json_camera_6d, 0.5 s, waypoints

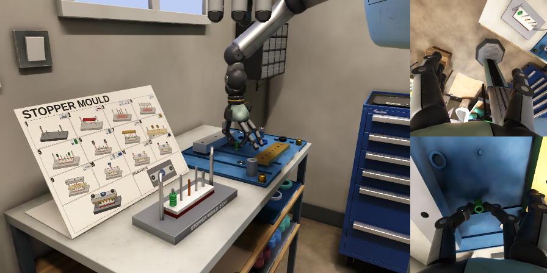R 116 23 1151, 4 96 27, 81 12 -57, 13, tips 0 -16 145, 23 88 139, 0 14 147, -23 91 139. L 44 -150 370, 0 95 31, 15 -30 94, 126, tips 0 76 145, 23 -74 147, 0 -74 147, -23 -74 147. Base. Camera 418, 1 -95 -31
{"right": {"position": [0.116, 0.023, 1.151], "rotation": [0.581, -0.242, 0.777, 0.813, 0.121, -0.570], "gripper": 0.013, "thumb": [0.000, -0.016, 0.145], "index": [0.023, 0.088, 0.139], "middle": [0.000, 0.014, 0.147], "ring": [-0.023, 0.091, 0.139]}, "left": {"position": [0.044, -0.150, 0.370], "rotation": [-0.988, -0.052, 0.145, 0.154, -0.304, 0.940], "gripper": 0.126, "thumb": [0.000, 0.076, 0.145], "index": [0.023, -0.074, 0.147], "middle": [0.000, -0.074, 0.147], "ring": [-0.023, -0.074, 0.147]}, "base": [0.000, 0.000, 0.000]}

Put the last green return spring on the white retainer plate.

{"right": {"position": [0.085, -0.023, 1.093], "rotation": [0.582, -0.242, 0.776, 0.813, 0.135, -0.567], "gripper": 0.000, "thumb": [0.000, -0.010, 0.143], "index": [0.023, 0.083, 0.143], "middle": [0.000, 0.006, 0.144], "ring": [-0.023, 0.084, 0.142]}, "left": {"position": [0.045, -0.150, 0.371], "rotation": [-0.988, -0.053, 0.145, 0.154, -0.304, 0.940], "gripper": 0.126, "thumb": [0.000, 0.076, 0.145], "index": [0.023, -0.074, 0.147], "middle": [0.000, -0.074, 0.147], "ring": [-0.023, -0.074, 0.147]}, "base": [0.000, 0.000, 0.000]}
